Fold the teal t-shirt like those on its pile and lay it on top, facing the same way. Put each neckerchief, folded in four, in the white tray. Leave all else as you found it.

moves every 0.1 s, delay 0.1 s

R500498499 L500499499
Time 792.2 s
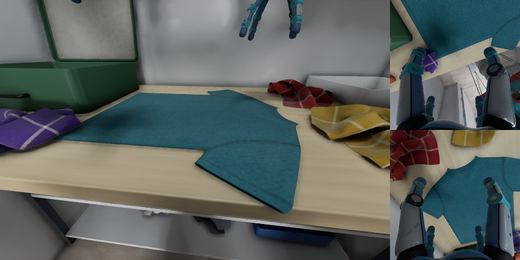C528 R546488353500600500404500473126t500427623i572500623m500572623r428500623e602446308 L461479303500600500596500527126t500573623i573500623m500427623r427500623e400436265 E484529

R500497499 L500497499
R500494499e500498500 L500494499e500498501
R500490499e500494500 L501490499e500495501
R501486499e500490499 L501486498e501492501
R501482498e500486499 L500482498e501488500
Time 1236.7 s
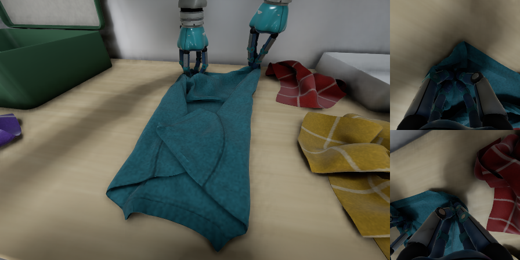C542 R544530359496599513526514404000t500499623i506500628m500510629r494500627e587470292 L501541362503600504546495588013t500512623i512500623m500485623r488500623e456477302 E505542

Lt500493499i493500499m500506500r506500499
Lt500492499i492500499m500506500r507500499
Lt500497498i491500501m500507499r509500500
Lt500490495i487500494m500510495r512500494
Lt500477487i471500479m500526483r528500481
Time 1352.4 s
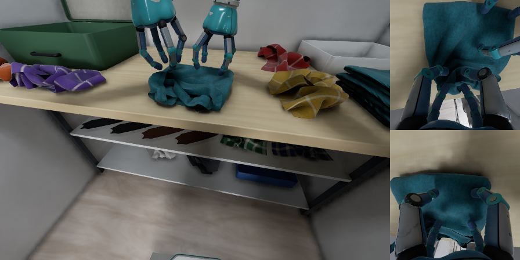C542 R513532355486599501544507410079t500454623i547500623m500546623r454500623e559468293 L486525340517598511587480546034t500524623i524500623m500476623r476500623e412485303 E505542

R498508499500500497500 L502512500
R499507499500500498500 L502510500
R499505499500500498500 L502507500
R500503500 L501505500
R500501499500500499500
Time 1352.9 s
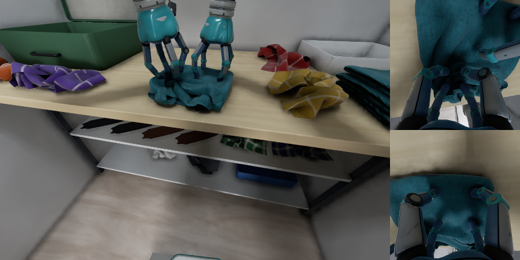C542 R513537355491600500544504410079t500454623i547500623m500546623r454500623e552471292 L487531341517598511586479546034t500524623i524500623m500476623r476500623e413488302 E505542

hold
hold
Lt500496500i496500500m500504500r504500500
Lt500495500
Lt500495500i495500500m500504500r505500500
Lt500495500i495500500m500505500r505500500
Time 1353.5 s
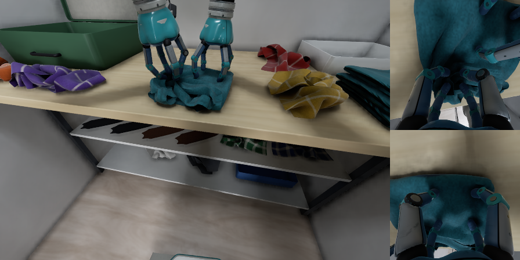C542 R513537355491600500544504410079t500454623i547500623m500546623r454500623e551472292 L487532341517598511586479546027t500520623i521500623m500479623r479500623e413489302 E505542

Lt500495500i495500500m500505500r505500500
Lt500495500i495500500m500505500r505500500
Lt500495500i495500500m500505500r505500500
Lt500495500i495500500m500505500r505500500
Lt500495500i495500500m500505500r505500500
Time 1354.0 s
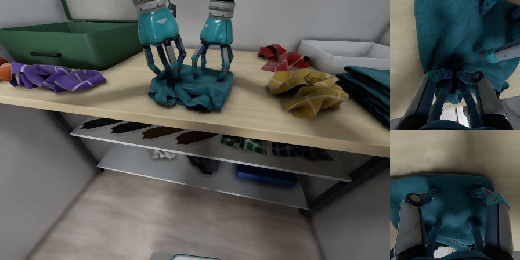C542 R513537355491600500544504410079t500454623i547500623m500546623r454500623e551472292 L487532341517598511586479546013t500512623i514500623m500486623r486500623e413489302 E505542

Lt500495500i495500500m500505500r505500500
Lt500495500i495500500m500505500r505500500
Lt500495500i494500500m500506500r506500500
Lt500494500i494500500m500506500r506500500
Lt500494499i492500500m500507500r508500500
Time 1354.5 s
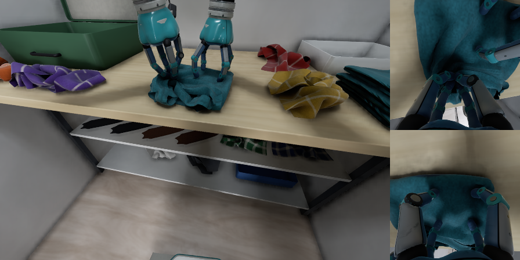C542 R513537355491600500544504410079t500454623i547500623m500546623r454500623e551472292 L487532341517598511586479546001t500507624i509500625m500491624r491500624e413489302 E505542

Lt500492498i491500500m500509500r509500500
L500499498t500494498i489500499m500510500r511500499
Lt500487493i481500490m500517490r519500490
Lt500477484i466500477m500532477r534500477
Lt500468474i455500460m500543460r546500460
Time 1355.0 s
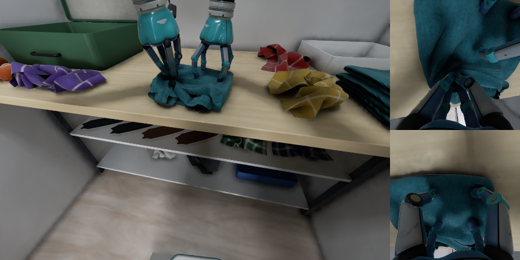C542 R513537355491600500544504410079t500454623i547500623m500546623r454500623e551472292 L487532340517598511586479546000t500505626i506500627m500494627r493500628e413489302 E505542

Lt500468473i454500457m500544458r547500457
Li454500457m500544458
Lr546500456
L500498499
hold
L500498498
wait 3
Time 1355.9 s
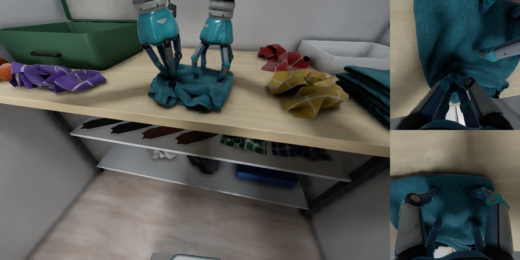C542 R513537355491600500544504410079t500454623i547500623m500546623r454500623e551472292 L487532340517598511586479546000t500503624i506500627m500495627r494500627e413489302 E505542

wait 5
L500497499
L499494498
L499492496
L499491494
L498492493502500499500
L497493492504500499500
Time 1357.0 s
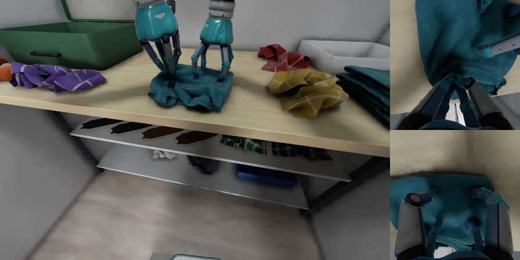C542 R513537355491600500544504410079t500454623i547500623m500546623r454500623e551472292 L486529339517598511586479546000t500503624i506500627m500495627r494500627e412488302 E505542

L496495491505499498500
L497496489506499497500t500500499i497500497m500502497r503500497
L496496489506500498500i498500496r502500496
L496497490505500498500t500500498i498500496m500502496r502500496
L497498491504500498500t500496497i493500495m500506495r507500495
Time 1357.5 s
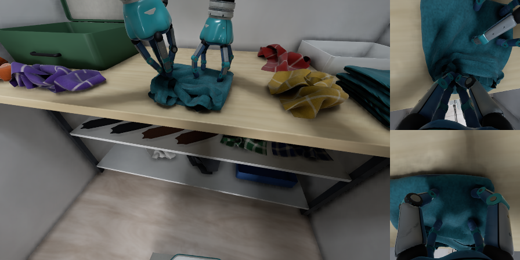C542 R513537355491600500544504410079t500454623i547500623m500546623r454500623e551472292 L485527334521596521585472544000t500505625i508500627m500493626r492500627e406489300 E505542

L498498493503500499500t500496497r508500495
L499498496t500495497i490500495m500509495r510500495
hold
Li491500495r509500495
hold
L500498500t500496498m500508496r508500496
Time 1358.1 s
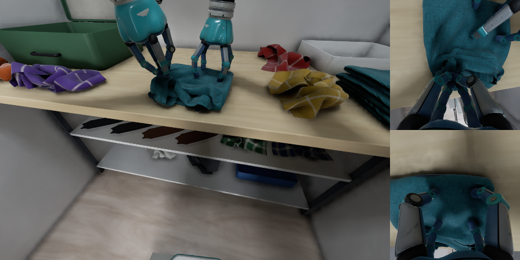C542 R513537355491600500544504410079t500454623i547500623m500546623r454500623e551472292 L484527332522594525585468543000t500505623i508500625m500494624r492500625e403490298 E505542

L500496503499500500500t500506500i502500499m500497499r498500499
L500494507497500501500t500520501i522500501m500478501r478500501
L499492511495499502500t500532500i533500499m500466499r471500499
L499492514494499502500t500530499i531500498m500468499r469500498
L499494515493499503500t500520499i520500498
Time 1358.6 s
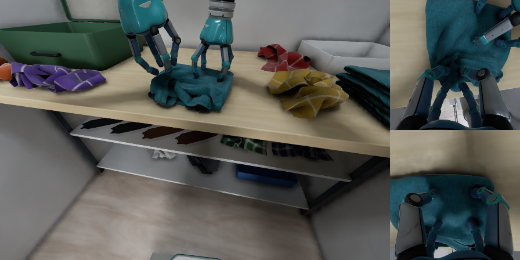C542 R513537355491600500544504410079t500454623i547500623m500546623r454500623e551472292 L483524336520596520585473545044t500529624i529500625m500472625r473500625e405488300 E505542

L500495515492499503500t500509499m500491499
L500498514492499504500t500503500
L501501512494499503500i501500500r499500500
L502505509496500503500
L502510506497500503500t500499500i499500499r501500500
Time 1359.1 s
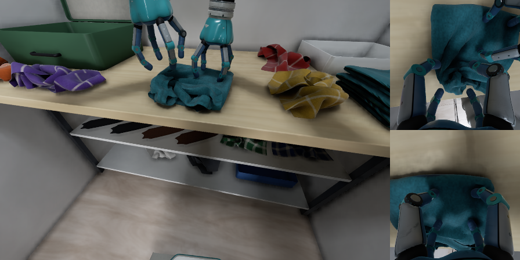C542 R513537355491600500544504410079t500454623i547500623m500546623r454500623e551472292 L483524343514599507585484550071t500543623i543500624m500458623r457500623e413484303 E505542

L501510504498500502500
L500508503499500501500
L500504501
hold
hold
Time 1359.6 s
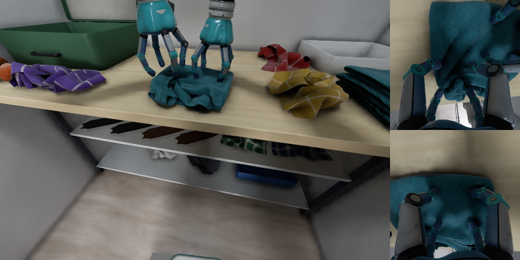C542 R513537355491600500544504410079t500454623i547500623m500546623r454500623e551471292 L484529345511599504586488550070t500542623i542500623m500458623r458500623e417484304 E505542

hold
R500499500 L500500499
R500500500 L500503499
R499500499 L500505499
R499500498 L500507499
R500500499 L500509499
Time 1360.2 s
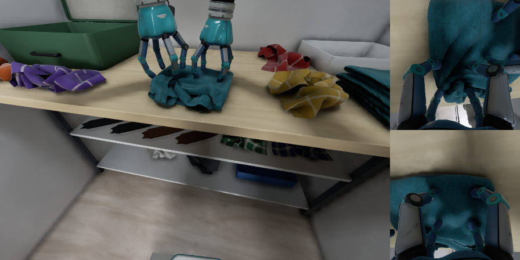C542 R513537355491600500544504410079t500454623i547500623m500546623r454500623e550472292 L484531345512599504586488550070t500542623i542500623m500458623r458500623e417485304 E505542

R501501499 L500510499
R500501499 L499509499
R500500499 L499507500
R499500499 L500505500
L500503499
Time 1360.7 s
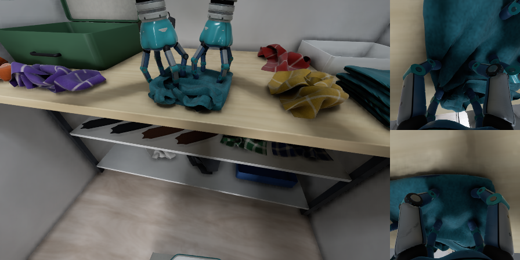C542 R513538355491600500544504410079t500454623i547500623m500546623r454500623e550472292 L484537345511599504586488550070t500542623i542500623m500458623r458500623e417488303 E505542

R500500499i500500501 L500501499
L500500499
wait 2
Ri501500500
hold
R500500499 L500501499
R500503499 L500504499
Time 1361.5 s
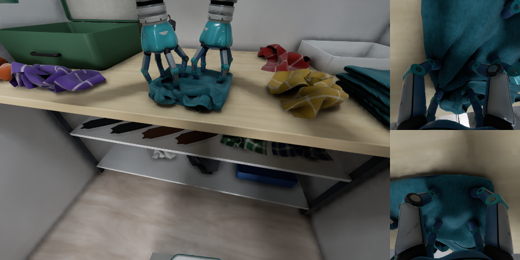C542 R513539355491600500544504410079t500454623i547500624m500546623r454500623e550473291 L484538345511599504586488550070t500542623i542500623m500458623r458500623e417488303 E505542

R500503499 L500504500
L500502500
hold
Ri501500499 Li500500501
hold
Ri501500500
Rm500501499 L499501498
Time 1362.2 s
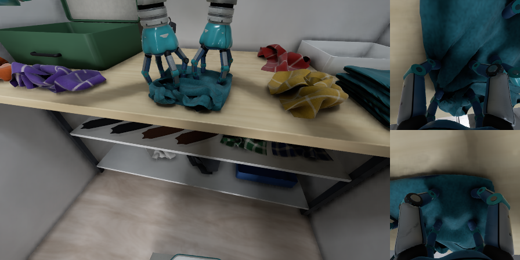C542 R513539355492600500544504410079t500454623i547500622m500546623r454500623e549473291 L484539345511599504586488550070t500542623i542500623m500459623r458500623e418489303 E505542

R499501497 L499501496
R498501495500499500500 L499501494500499500500m500499501
R498500492500498500500m500501500 L499501491500498500500m500498501
R497500490500498501500 L498501488500498500500m500497501
R497501489500498501500 L497501487500498500500i499500499m500496501
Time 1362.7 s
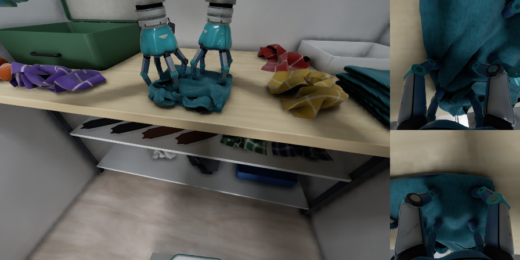C542 R512539353492600501546504411079t500454623i548500623m500546622r454500623e553472292 L484539342511599504585488551067t500542623i542500624m500461623r458500623e416489302 E505542

R497501488500498501500m500502501 L498501486500497499500m500495501
R496500487499498500500 L498501485500497499500
R496500487499497500500i499500501 L497501485500497500500m500494501
R496501488 L497501486
R496501488500498501500 L498501486500498500500m500493501
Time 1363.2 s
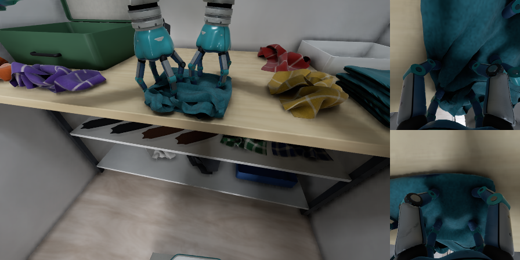C542 R511539348492600500550504413080t500454623i548500623m500547623r454500623e560470294 L482539336511599505583488555068t500542623i541500623m500461623r458500623e412491301 E505542

R496500487499497501500i498500501 L498501485500497500500
R496501487499497501500 L497501485499497500500m500493501
R496501487499498501500m500500501 L497501485499497499500e494508495
R497501487499498500500i497500500 L498501485500497499500m500493501
R496501487500498500500 L498501486m500493501
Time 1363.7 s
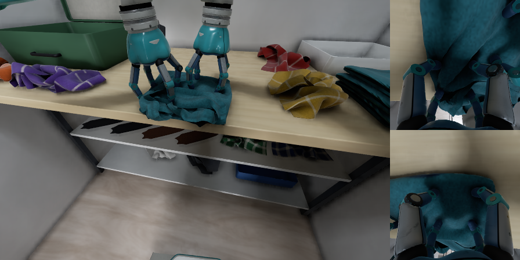C542 R509539342492600500553504416080t500454623i548500624m500547624r454500623e564468294 L481539328511599505580488559069t500542623i541500623m500459623r458500623e409493299 E505542

R496501488500497501500 L497501486500498500500
R497501489m500501499 L497502487500497500500
R497501490499498501500i498500500 L498502489m500493501
R497501492 L499501490500498500500
R498501494i498500500 L499501493
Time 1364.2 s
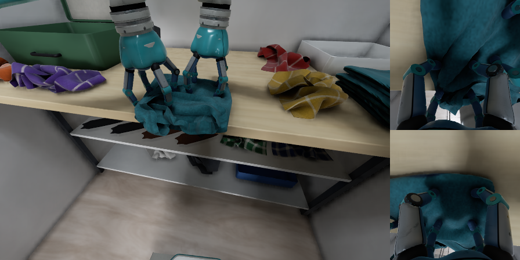C542 R507539337492600500557504418079t500454623i547500623m500546623r454500623e567467294 L480539322510599506578488562070t500542623i541500623m500459623r458500623e406495298 E505542

hold
hold
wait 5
R499499498m500501501 L500500498
R499494499500500500500e499495499 L500495498e498493499
R500486499e499489499 L499487499e498482499
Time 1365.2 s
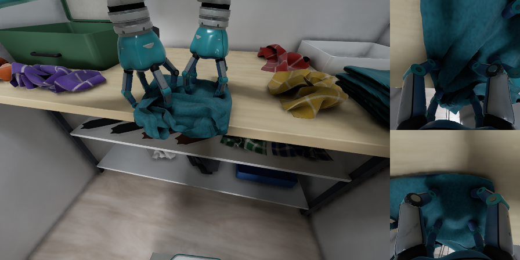C542 R507539336491600499557504418080t500454623i546500623m500547623r454500623e567466294 L480539321510599506577489563070t500542623i541500623m500458623r458500623e406495297 E505542

R500479499e499483498 L500479500e498474499
R500474499i501500500m500499500e499479498 L500473499m500502499e498471500
R500471499e500477498 L500471499m500505499e498470501
R500475499e500480498 L500475500m500505499e499474500
R500478499e499481498 L500477500e499476499
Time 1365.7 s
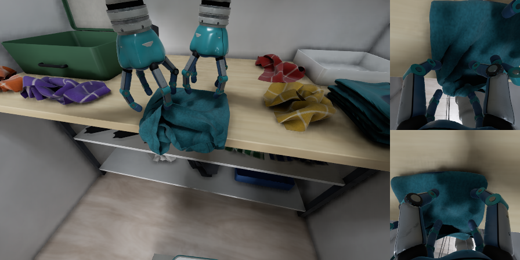C542 R507538336492600499557504418080t500454623i546500623m500547624r454500623e567467293 L480538321510599506577488563073t500542623i541500623m500455623r458500623e405491298 E505542

R500478499e498480498 L500477499m500502500e499476499
R499477499e498480499 L500477499e499475500
R500479499e499482499 L500480499e499477500
R500481499e499484499 L500482499e499479499
R500486499e498486499 L500486499e500481498
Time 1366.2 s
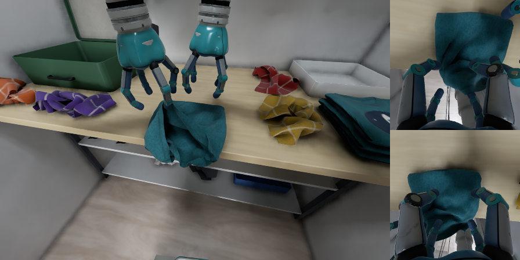C542 R507538336491600499557504418080t500454623i546500623m500547624r454500623e567468293 L480538322511599506577488563070t500542623i541500623m500458623r458500623e405490298 E505542

L500493499e500489499
R500498499
hold
R500497500500500500500
hold
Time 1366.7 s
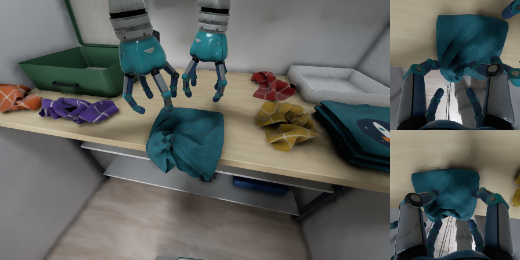C542 R507541336491600499557504418080t500454623i546500623m500547624r454500623e566469292 L480540321510599506577488563070t500542623i541500623m500458623r458500623e405490297 E505542

hold
R500498499 L500498499
hold
Re503508499
Re503514499
R500499496501500500500t500501500i499500500r501500500 L499499498501501500500t500501500i501500500m500499500r499500500
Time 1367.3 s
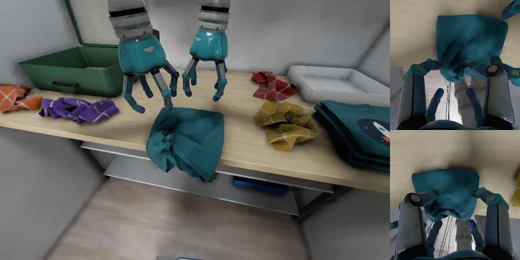C542 R507540336492600499557504418080t500454623i546500623m500547624r454500623e567471292 L480540321511599506577488563070t500542623i541500623m500458623r458500623e405490297 E505542

R500499491503499499500t500508499i489500499m500490499r511500499 L497499496503503499500
R500499484506499498500t500502500i497500500m500498499r503500500 L495499494505505498500
R499499477508498498500t500506499i491500499m500491499r509500499 L493499492507507498500
R500500472510498498500t500499500i502500500m500501500r498500500e519496499 L491500490509509498500
R500501469511497498500e516496499 L490502489510510498500
